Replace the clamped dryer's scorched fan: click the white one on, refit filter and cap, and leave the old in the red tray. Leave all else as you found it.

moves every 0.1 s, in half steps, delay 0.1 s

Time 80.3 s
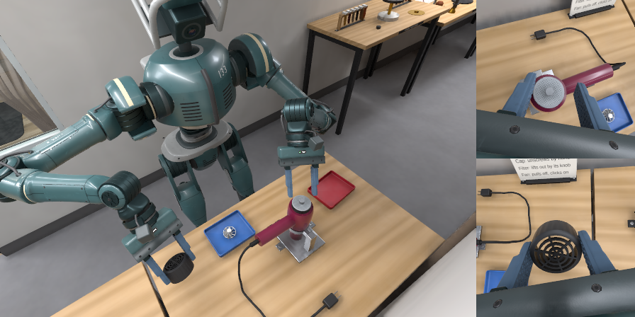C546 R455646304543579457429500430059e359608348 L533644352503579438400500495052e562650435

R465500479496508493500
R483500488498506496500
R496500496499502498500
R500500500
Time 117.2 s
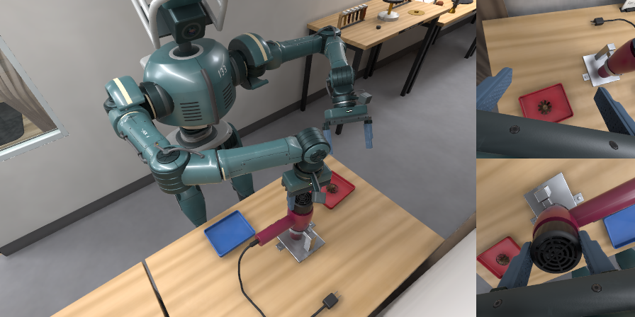C546 R533657353500600500403500477059e459604343 L574645391510574434401500485110e577610502

R504506503502610499500
R504506503502610499500
R505506502502610499500
R505506502502610499500
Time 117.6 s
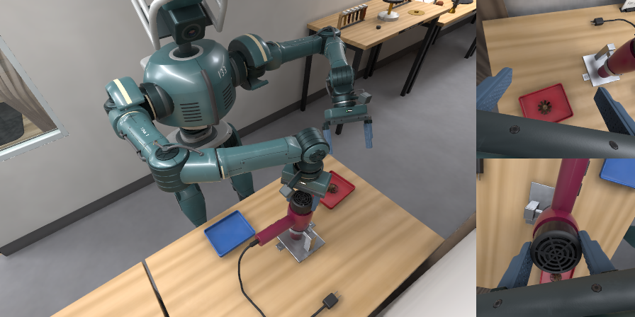C546 R532657353500600499423500564059e458602343 L574645392510574434401500485110e576610502

R507506501502610499500
R507504501502610499500
R509504500502610499500
R509504500502610499500
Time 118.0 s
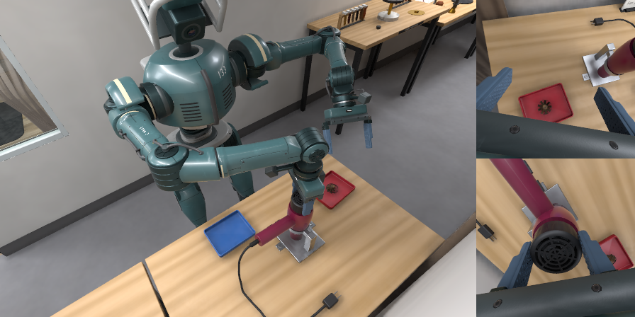C546 R532657354499600500485500599059e458602343 L574645392510574434401500485110e577610502

R508504498502610499500
R510504497502610499500
R509504496500612500500
R509504496500610500500
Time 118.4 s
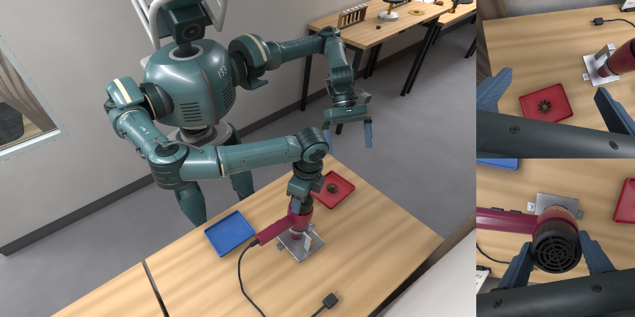C546 R532657354499600500563501578059e458601343 L574645392510574434401500485110e577610502

R508504494500610500500
R508504494500612500500
R506504495500612500500
R505504493500610500500
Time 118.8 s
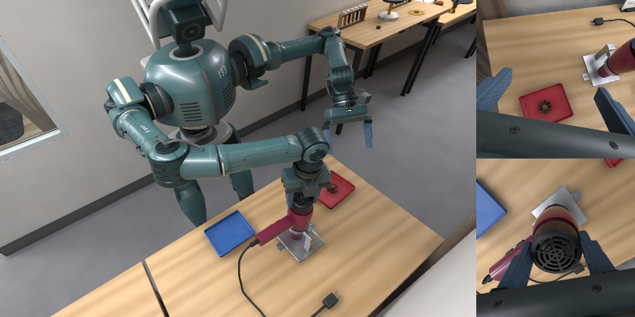C546 R533657354500600500600500496059e459600343 L574645392510574434401500485110e577610502

R504504494500610500500
R504504494500610500500
R504504494500610500500
R502504495500604500513
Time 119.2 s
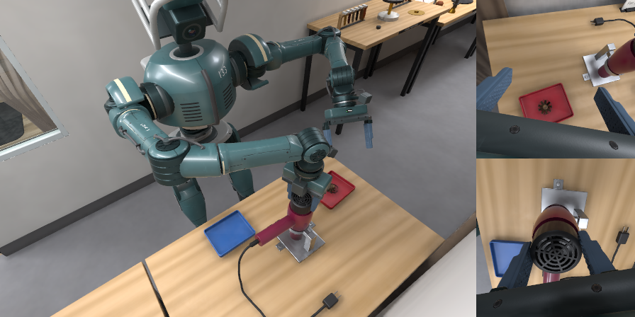C546 R533657354500600500565500424059e459598344 L575645392510574434401500485110e577610502

R502504495500566500500
hold
hold
R499498503500492500500
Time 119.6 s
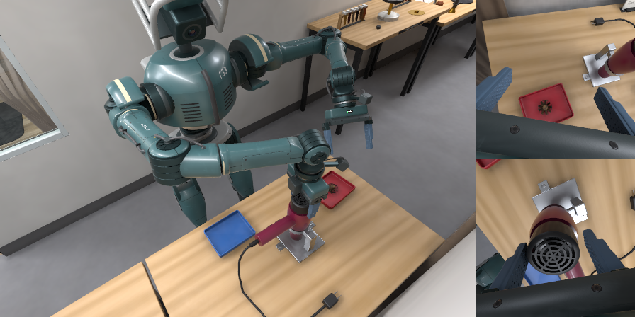C546 R533658353500600500541500409072e459598344 L575645391510574434401500485110e577610502

R500498500500456500500
R500500500500416500500
R500500500500396500500
R500500500500394500500
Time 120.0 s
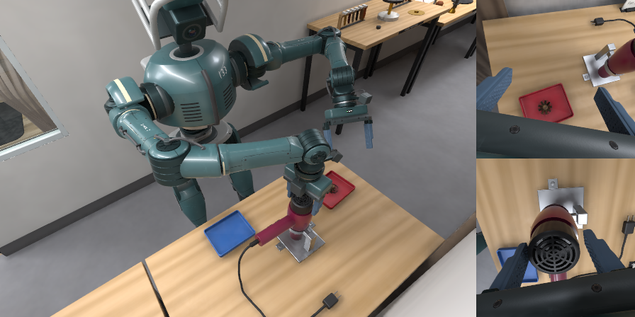C546 R533658354500600500582500442072e459599344 L575645391510574434401500485110e577610502

R500500500500394500500
R500500500499392498500
R500500500499392498500
R499500498500394500500
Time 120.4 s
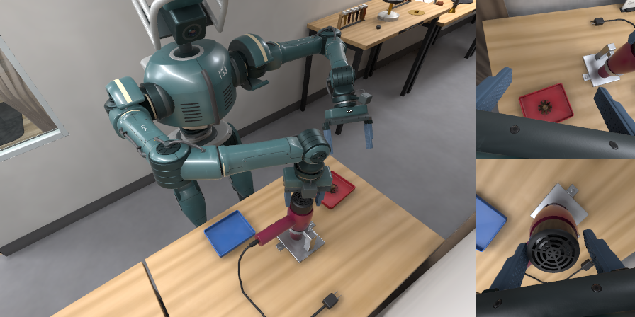C546 R533658354500600500598500520072e459600343 L575645391510574434401500485110e577610502

R500500500500394500500
R500500500500394500500
R500500500500394500500
R500500500500394500500
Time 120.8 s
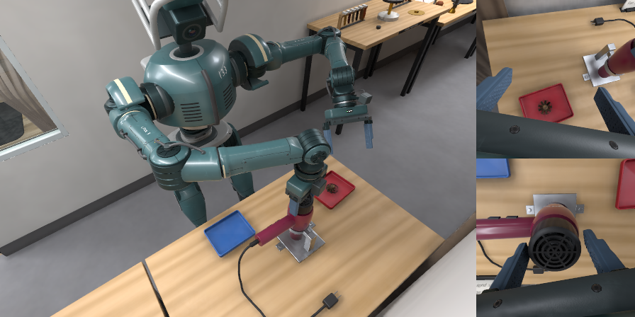C546 R533657354500600500553500585072e459602343 L575645391510574434401500485110e577610502

R500500500499394498500
R500500500499394498500
R500498500500392500500
R500498500500392500500
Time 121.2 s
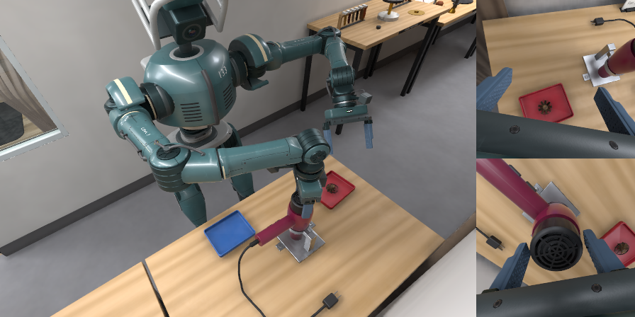C546 R533657354500600500475500597072e459602343 L575645391510574434401500485110e577610502

R500500500500392500500
R500500500500402500500
R500500500500440500500
R500500500500478500500
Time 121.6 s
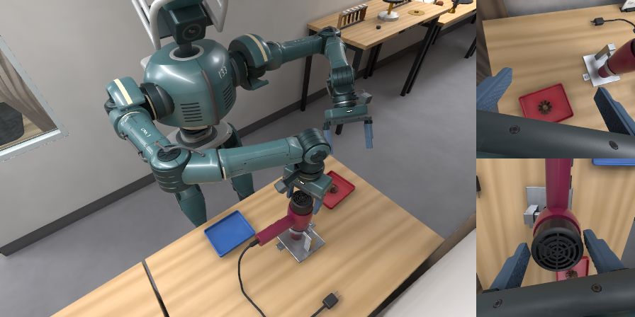C546 R533657354500600500420500560072e459603343 L575645391510574434401500485110e577610502

hold
R500500500500502500460
R500500500500502500460
R500500500500500500460
